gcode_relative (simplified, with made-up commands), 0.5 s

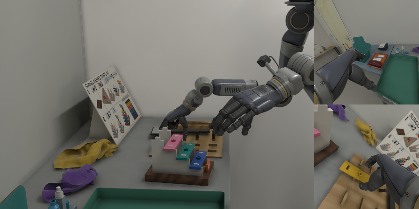R 560 -292 861, 3 -1 -100, 96 -27 3, 60, tips 15 9 124, 23 84 125, 6 85 125, -10 40 66, -21 39 59. L 512 351 1100, 46 -15 -87, -80 -49 -34, 96, tips 15 12 123, 21 -106 124, 4 -106 125, -13 -107 122, -28 -104 102. Base. Camera 791 1337 1438, -10 -96 -26, -99 11 -4

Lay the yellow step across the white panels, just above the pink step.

T1 G91 G1 X-0.3 Y-2.0 Z-8.0 A0.0 B0.0 C0.0 S59.2
T1 M100 (thumb) 0.0 2.0 0.0
T1 M100 (index) 0.0 -2.1 0.0
T1 M100 (middle) 0.0 -2.1 0.0
